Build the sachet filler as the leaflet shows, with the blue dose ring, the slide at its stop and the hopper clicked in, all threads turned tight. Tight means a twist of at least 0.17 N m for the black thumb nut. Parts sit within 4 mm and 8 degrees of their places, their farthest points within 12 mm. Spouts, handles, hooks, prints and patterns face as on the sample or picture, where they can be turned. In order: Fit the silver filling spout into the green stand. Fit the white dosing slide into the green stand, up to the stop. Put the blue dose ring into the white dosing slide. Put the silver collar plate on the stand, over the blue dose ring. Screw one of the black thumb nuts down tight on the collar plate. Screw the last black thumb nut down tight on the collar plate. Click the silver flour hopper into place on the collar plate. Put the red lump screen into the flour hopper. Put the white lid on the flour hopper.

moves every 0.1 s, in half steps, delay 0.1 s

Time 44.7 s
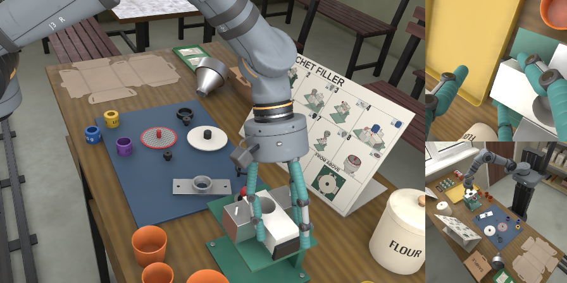C537 R539627362521589459403524501077e477525385

R468430542502500502500
R450448558504500504500
R437470571504502504500
R428488576507502505500
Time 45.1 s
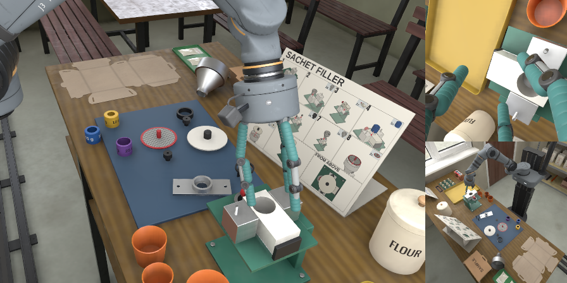C537 R532614371521590461403523501077e468515389

R426502577507500505500
R426510575507500505500
R424516575509502505500
R426518575509502505500
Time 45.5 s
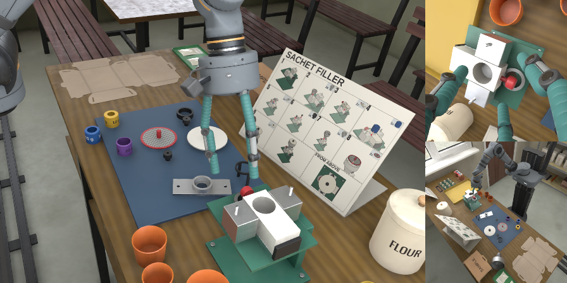C537 R516613388519592465402521502076e459508397

R425522573509502507500e475492527
R425524573509500507500
R427526570509500505500
R427528572509502505500
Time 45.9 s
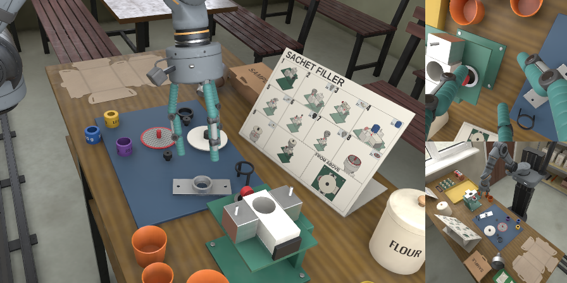C537 R500617404515594471402517504077e453506404

R427528572509502505500
R427528570509500505500
R427528570511500505500
R427528570511500505500
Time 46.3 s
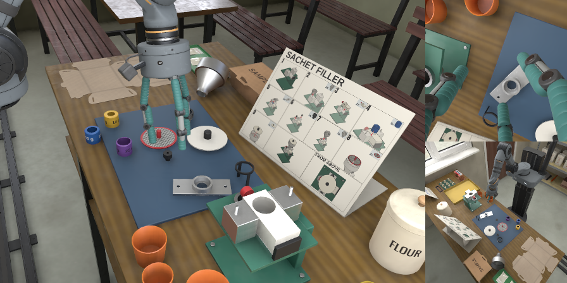C537 R482624422512597477401514506077e446506416

R427528570509500505500
R427530572509500505500
R427530572509500507500
R427528570509500507500
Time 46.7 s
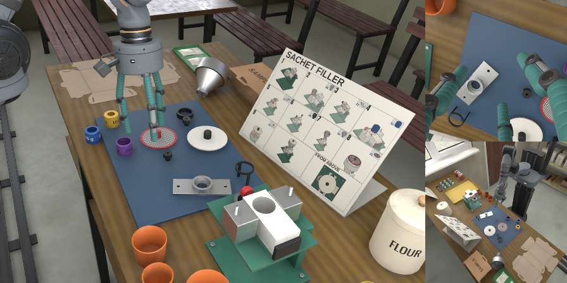C537 R468630436510598483401511507077e442507424

R427528570509500505500
R427530570511500505500
R427532570511502505500
R429532570509502505500
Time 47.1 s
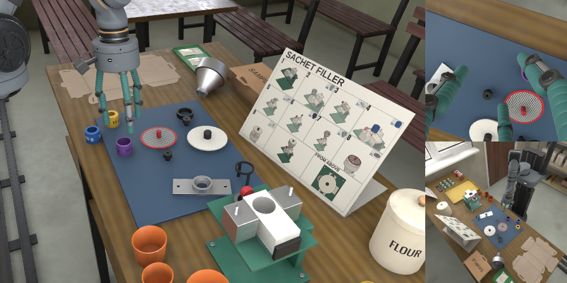C537 R451636452507599489401507507076e435511436

R429532570509500505500
R429534570509498505500
R431536568509500505500
R437538565508500503500
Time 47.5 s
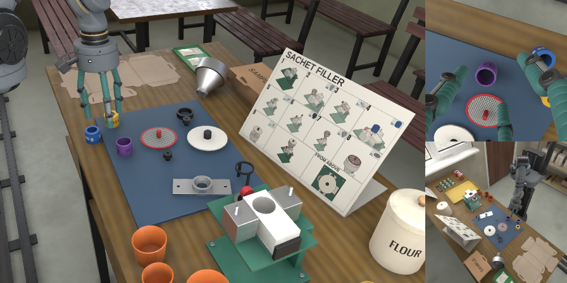C537 R434645469503600495400503508076e425518452

R447536552508500503500
R462532536506500503500
R478526521
R491518509
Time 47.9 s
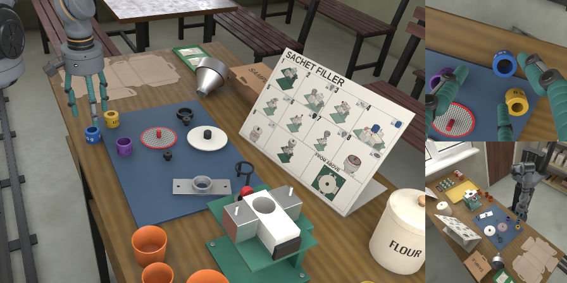C537 R424652479501600499400501509076e420523459

R498510502502500502500
hold
hold
hold
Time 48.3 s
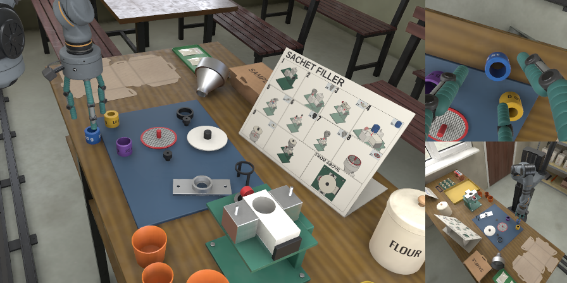C537 R423654480500600500400500508077e419525460

hold
R500516502500500500481
R498532504
R498538504
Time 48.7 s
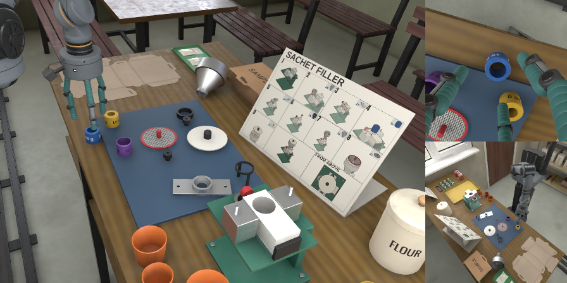C537 R423657480500600500400500508075e420528462

R500534502
R500526502
R500516500
R500508500
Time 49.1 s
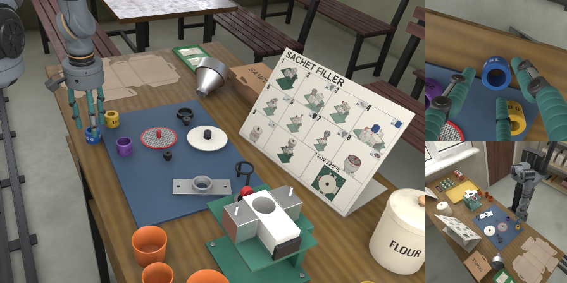C537 R422663481500600500400500508058e420533465

hold
hold
hold
R498502498502500502460
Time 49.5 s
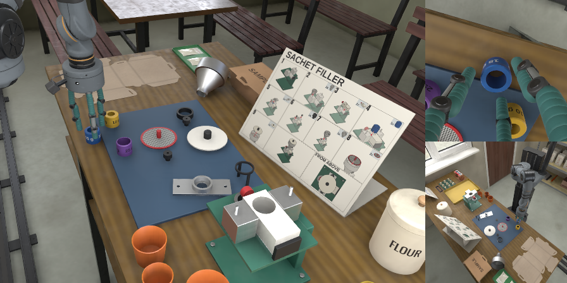C537 R422664481500600500400500508058e420533465

R498502498502498502460
R500502498500498502460
R500500500500500500460
R500500502500500500460
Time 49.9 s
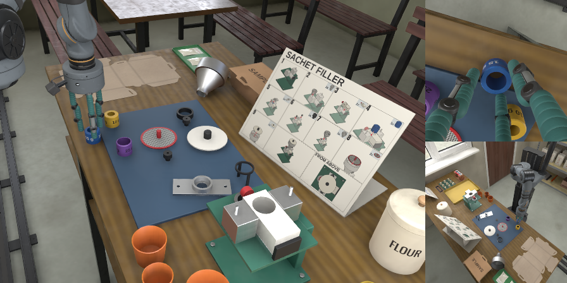C537 R422665480499600501400499508041e421534465

R498500502500500500490
R500500500500500500490
R500496498500500500490
R500478500
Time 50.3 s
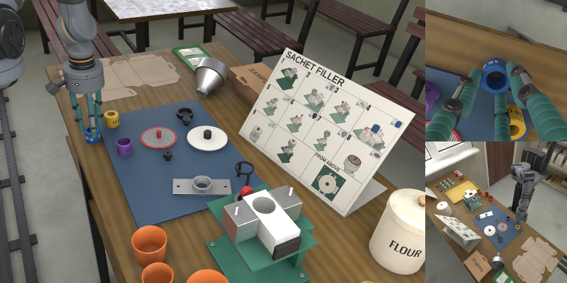C537 R422664480499600501400499508040e420533465

R504458498
R520444480
R538436464500502500500
R557440448
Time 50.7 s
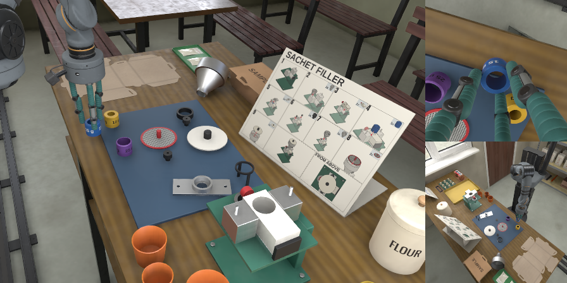C537 R426653477500600502400500508040e423523457

R567450434498502500500
R573456432498502500500
R573460432498504500500
R573462430
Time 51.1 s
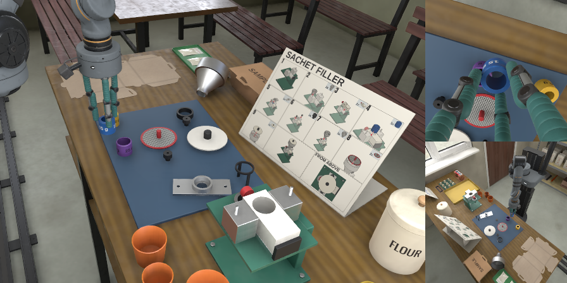C537 R442642462499600502401499510040e434514440

R575464429
R575464429498502500500
R575464429
R575466429500502500500
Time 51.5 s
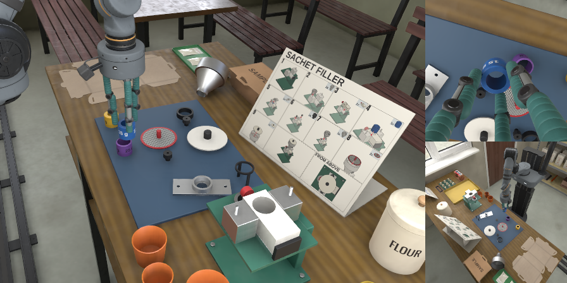C537 R458634446499600501401499511040e443508423

R575468429500504500500
R577466429
R577466429
R577468431498502498500
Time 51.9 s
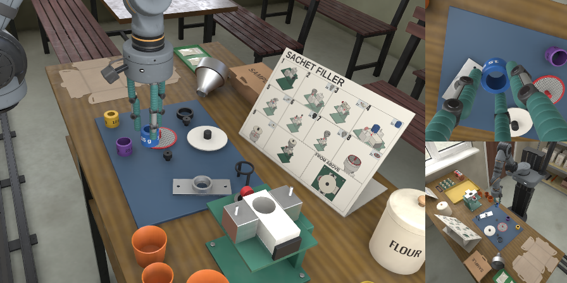C537 R475626430499600502401499513040e449505407

R575468431
R575468431500502498500
R577468429500504500500
R577468427
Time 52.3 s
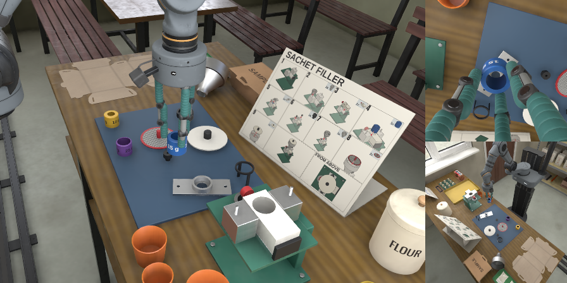C537 R492619415499600501401499515040e454505395

R577470429
R577472429500502498500
R577472429500504498500
R577474429
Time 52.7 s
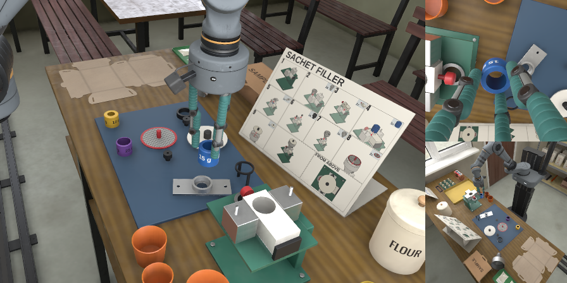C537 R509612399499600501401499517040e461508385

R579478429500502498500
R577486429500502498500
R573494434500502498500
R557508450500502498500
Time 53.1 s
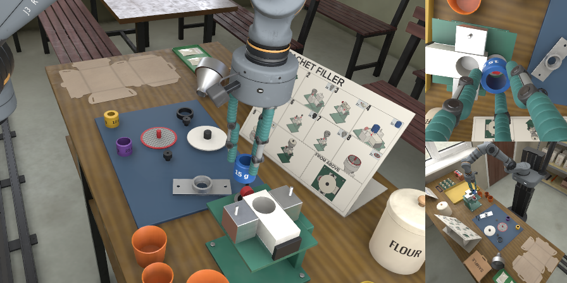C537 R523609385499600501402498518040e468514378

R538520466
R520520484
R508514495
hold
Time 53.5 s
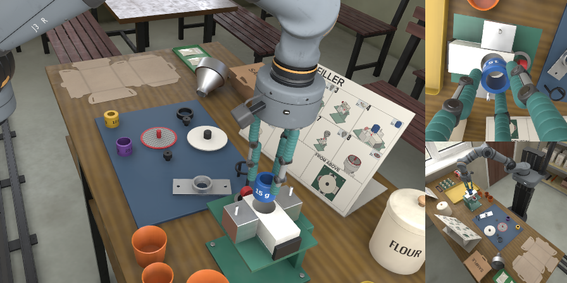C537 R530613378499600501402499519040e475522374

hold
hold
hold
R502506498
R503510494
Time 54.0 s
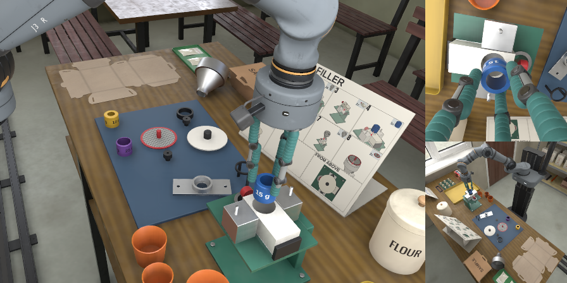C537 R530614378499600501402499519040e475522374

R503516494
R502520498
R500520502
R498516502
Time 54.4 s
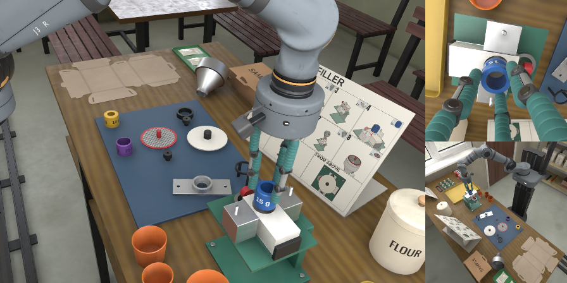C537 R531618377499600501402499519040e476524374

R500508502
R502502502
R500502502
R498502500
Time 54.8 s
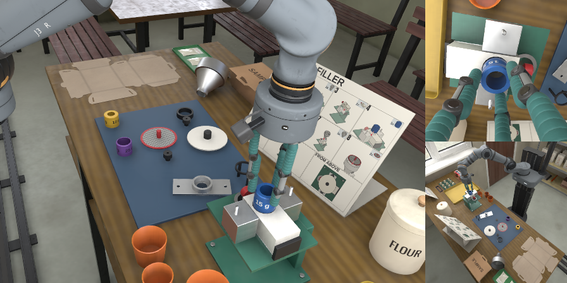C537 R531619378499600501402499519040e476524374

R496500498
R498500496
R502500496
R504504498
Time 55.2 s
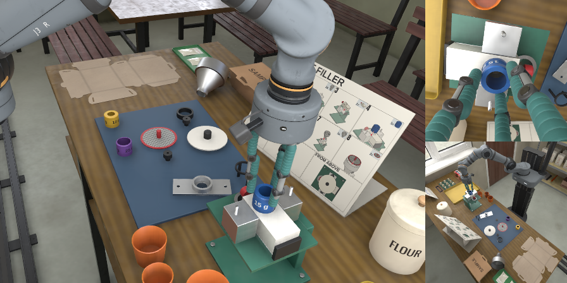C537 R530619377500600501402499519040e476524374

R502518500
R500532502
R498532502
R500524502
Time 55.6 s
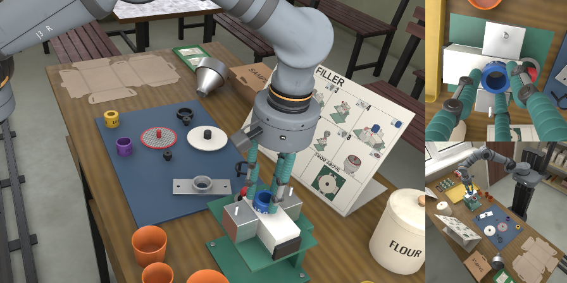C537 R531624377499600501402499519040e478526374

R500512500
hold
hold
hold
R500500502500500500527
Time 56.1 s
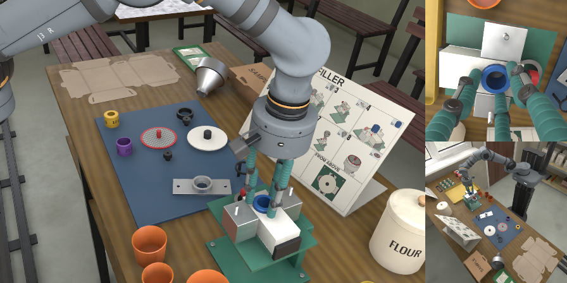C537 R531626377500600501402499519040e478527374

hold
R500500500
hold
hold
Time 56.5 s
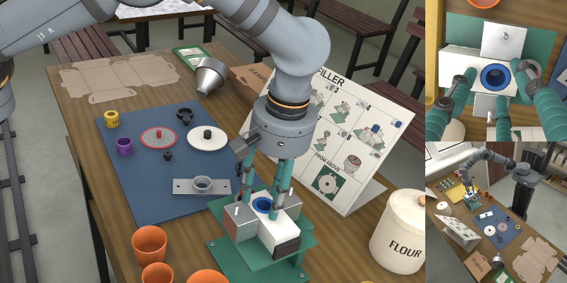C537 R531626378500600501402499519062e478527374

hold
hold
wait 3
R500490500
R500470500
